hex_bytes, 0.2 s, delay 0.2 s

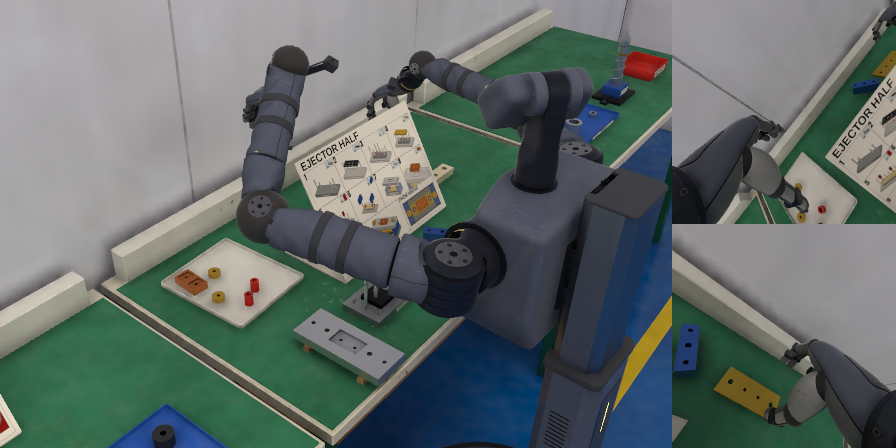R 137 982 1939, -1 100 0, -74 -1 67, 72, tips 15 4 124, 23 90 125, 6 90 125, -10 40 66, -21 39 60. L -128 763 1454, 0 100 0, 50 0 -86, 96, tips 15 12 123, 21 -106 124, 4 -106 125, -13 -107 122, -28 -104 102. Base. Camera 1115, 0 57 82, 100 0 0

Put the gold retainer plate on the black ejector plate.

8027F399D800800800406800800800800800800800800800800800800800800800800800800800800800000800800800800800800800800800800800800800800800800800800
